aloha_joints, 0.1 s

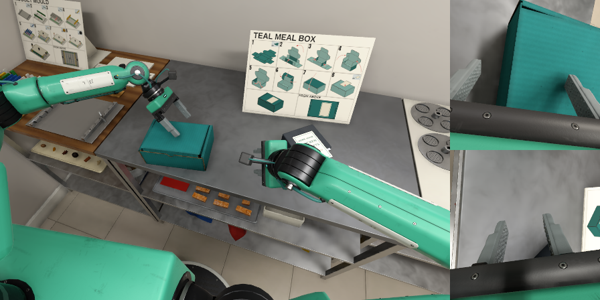R joints 119 80 -122 142 -110 49 -35, 461 -251 989, 52 37 -77, 79 13 60, 46. L joints 90 32 -95 87 -56 64 -41, 608 25 951, -20 -59 -78, -97 2 24, 110. Torso joints 593. Base. Camera 103 -235 1521, 58 13 -80, 17 -99 -3
[1.564, 0.550, -1.656, 1.520, -0.980, 1.109, -0.710, 1.00, 2.085, 1.388, -2.126, 2.479, -1.928, 0.859, -0.614, 0.42, 0.593, 0.000, 0.000, 0.000]

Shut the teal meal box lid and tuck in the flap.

[1.563, 0.550, -1.656, 1.519, -0.980, 1.109, -0.711, 1.00, 2.055, 1.573, -2.071, 2.400, -1.725, 0.839, -1.039, 0.42, 0.592, 0.000, 0.000, 0.000]
